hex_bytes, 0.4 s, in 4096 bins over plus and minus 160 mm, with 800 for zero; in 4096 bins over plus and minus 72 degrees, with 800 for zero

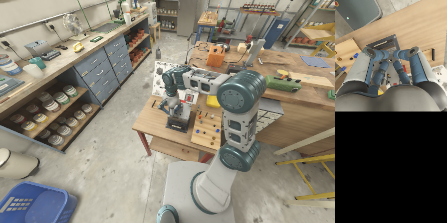R 20 574 436, 0 100 0, -11 0 99, 22, tips 0 -20 158, 21 0 158, 0 21 157, -22 0 157. Base. Camera 749, 0 80 60, 100 0 0

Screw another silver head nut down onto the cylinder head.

800800800800800800FE380094D70E62480068280062968D9DB800689800800800
